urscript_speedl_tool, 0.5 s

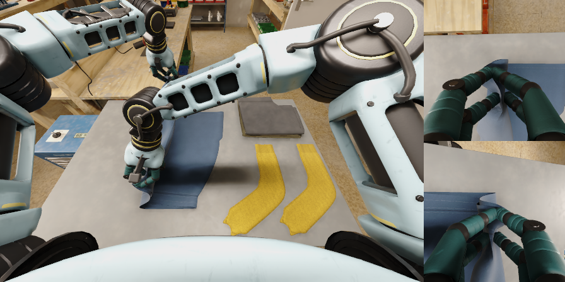R -190 383 142, -33 91 -27, -94 -34 -1, 0, tips 19 -3 132, 19 7 133, -19 4 131, -19 -13 130. L -179 313 531, -10 93 35, 99 10 1, 0, tips 19 2 131, 19 -7 133, -19 2 128, -19 19 130. Base. Head 0 55. Camera 663, 0 82 57, 100 0 0

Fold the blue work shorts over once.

speedl(in_tool([0.012, 0.061, 0.037, -0.35, 0.00, -0.10]), a=5) # right
rq_move(255) # right
set_thumb([0.000, 0.023, -0.023]) # right
set_index([0.000, -0.032, -0.042]) # right
set_middle([0.000, -0.032, -0.038]) # right
set_ring([0.000, 0.035, -0.032]) # right
speedl(in_tool([-0.011, -0.048, 0.009, 0.08, -0.01, 0.04]), a=5) # left
rq_move(255) # left
set_thumb([0.000, 0.000, 0.000]) # left
set_index([0.000, 0.000, 0.000]) # left
set_middle([0.000, 0.000, 0.000]) # left
set_ring([0.000, 0.000, 0.000]) # left
set_base([0.000, 0.000, 0.000])
set_head([0.00, 0.00])
